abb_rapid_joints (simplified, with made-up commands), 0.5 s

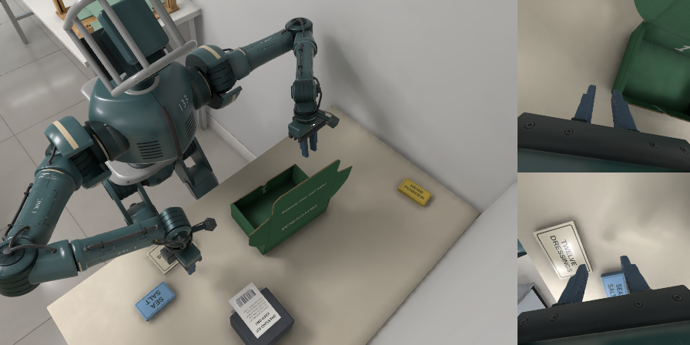R joints 107 44 -109 123 97 -80 -15, 365 -157 83, -1 -3 -100, 100 2 -1, 52. L joints 123 87 -112 135 87 -86 48, 352 331 135, 26 0 -96, 0 -100 0, 26. Torso joints 363. Base. Camera 759 -287 1046, -40 40 -82, 68 74 3
T_ROB_R: MoveAbsJ [107.5,44.0,-109.1,123.0,97.0,-79.6,-15.3], v10, fine, tool0;
T_ROB_R: g_MoveTo 52.1;
T_ROB_L: MoveAbsJ [122.8,87.3,-112.4,135.0,87.1,-85.9,47.6], v10, fine, tool0;
T_ROB_L: g_MoveTo 25.9;
Set_torso [363.4];
Set_base [0.0,0.0,0.0];

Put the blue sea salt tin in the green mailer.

T_ROB_R: MoveAbsJ [106.9,50.1,-110.3,124.3,95.0,-80.0,-19.6], v80, fine, tool0;
T_ROB_R: g_MoveTo 82.1;
